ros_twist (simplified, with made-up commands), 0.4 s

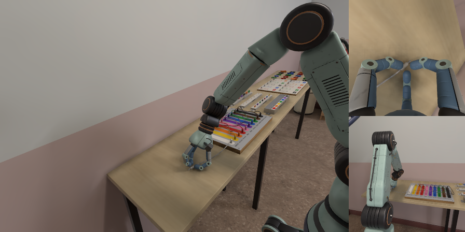R 417 174 11, 9 52 -85, 93 26 26, 17, tips 0 -17 132, 14 8 132, -14 8 131. Base. Camera 53 584 495, 66 -62 -42, -72 -69 -9

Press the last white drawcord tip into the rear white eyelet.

twist: {linear: {x: 0.001, y: 0.000, z: -0.013}, angular: {x: 0.00, y: 0.00, z: 0.00}}
gripper: {position: 0.013}
thumb: {thumb_x: 0.000, thumb_y: 0.013, thumb_z: 0.002}
index: {index_x: -0.011, index_y: -0.008, index_z: 0.000}
middle: {middle_x: 0.010, middle_y: -0.009, middle_z: 0.001}
cmd_vel: {linear: {x: 0.000, y: 0.000}, angular: {z: 0.000}}
